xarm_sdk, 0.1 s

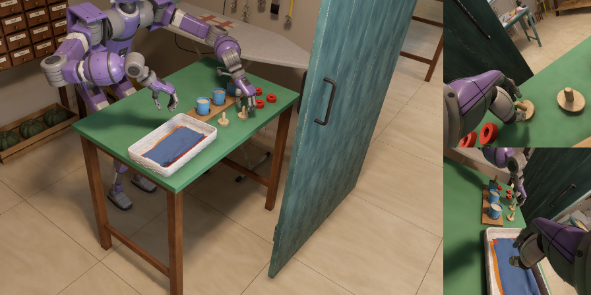R 523 -201 953, 0 0 -100, 56 83 0, 21, tips 15 29 124, 21 64 125, 4 65 125, -13 65 122. L 664 142 850, -1 0 -100, -100 1 1, 31, tips 15 -24 124, 24 -69 125, 6 -70 125, -10 -41 66. Base. Camera 1549 -1184 1853, -47 63 -61, 77 63 5
right.set_servo_cartesian([522.9, -200.7, 952.5, -179.9, 0.3, 145.8])
right.set_gripper_position(182)
right.move_thumb(15.2, 29.1, 124.4)
right.move_index(21.1, 64.2, 125.4)
right.move_middle(4.4, 65.2, 124.9)
right.move_ring(-12.6, 65.0, 121.9)
left.set_servo_cartesian([664.1, 141.8, 850.0, 179.6, -0.2, -90.8])
left.set_gripper_position(273)
left.move_thumb(15.0, -23.8, 124.2)
left.move_index(24.0, -69.4, 125.2)
left.move_middle(6.1, -69.8, 125.3)
left.move_ring(-9.8, -40.5, 65.6)
base.move(0.0, 0.0, 0.0)

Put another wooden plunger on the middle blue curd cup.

right.set_servo_cartesian([522.8, -200.7, 952.6, -179.9, 0.3, 145.8])
right.set_gripper_position(185)
right.move_thumb(15.2, 28.3, 124.3)
right.move_index(20.9, 64.6, 125.3)
right.move_ring(-12.6, 64.8, 121.8)
left.set_servo_cartesian([664.1, 141.7, 850.1, 179.6, -0.2, -90.8])
left.set_gripper_position(190)
left.move_thumb(15.0, -28.8, 124.2)
left.move_index(24.0, -65.4, 125.2)
left.move_middle(6.1, -64.8, 125.3)
left.move_ring(-9.9, -40.5, 65.7)
base.move(-0.1, 0.0, 0.0)
